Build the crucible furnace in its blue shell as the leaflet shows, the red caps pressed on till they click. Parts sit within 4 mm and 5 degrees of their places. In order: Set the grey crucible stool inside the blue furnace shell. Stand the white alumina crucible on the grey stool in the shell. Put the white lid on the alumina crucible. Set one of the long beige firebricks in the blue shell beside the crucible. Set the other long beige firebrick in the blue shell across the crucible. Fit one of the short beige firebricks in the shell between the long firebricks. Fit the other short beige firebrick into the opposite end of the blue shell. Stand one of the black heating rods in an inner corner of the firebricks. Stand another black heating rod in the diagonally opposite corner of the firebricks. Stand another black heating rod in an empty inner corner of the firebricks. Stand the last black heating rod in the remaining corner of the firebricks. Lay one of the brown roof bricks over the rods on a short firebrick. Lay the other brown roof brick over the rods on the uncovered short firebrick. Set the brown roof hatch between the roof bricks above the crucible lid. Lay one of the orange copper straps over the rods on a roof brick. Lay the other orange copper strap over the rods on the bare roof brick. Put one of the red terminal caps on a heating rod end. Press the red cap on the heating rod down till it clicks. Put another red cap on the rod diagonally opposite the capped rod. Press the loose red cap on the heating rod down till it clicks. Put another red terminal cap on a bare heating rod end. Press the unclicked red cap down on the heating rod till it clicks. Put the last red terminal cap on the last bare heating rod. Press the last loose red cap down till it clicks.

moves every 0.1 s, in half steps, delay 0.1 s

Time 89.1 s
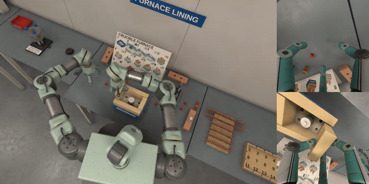C563 R486746377504599510409500541034t500472646i520513646m480512645e549695347 L433767410500600501409500542094t500555647i548472647m452473647e394699352

R504506498
R504508500495500503500
R504510500495500503500
R504516503495500503500
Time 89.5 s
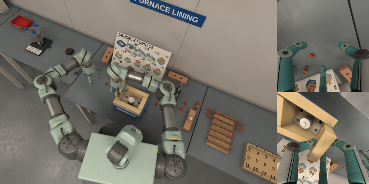C563 R486748377503600507409500541034t500472646i520513646m480512645e549696347 L433767410500600501409500542094t500555647i548472647m452473647e394699352

R504528503495500503500
R504540505495500503500
R504554503
R503560501e497552493
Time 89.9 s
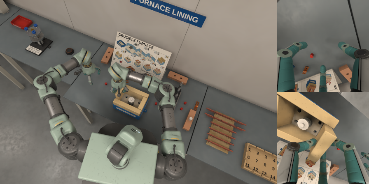C563 R486753378502600504409500541034t500472646i520513646m480512645e549699347 L433767410500600501409500542094t500555647i548472647m452473647e394699352

R500558500501500502500
R499552498502500504500
R497542499
R499532498
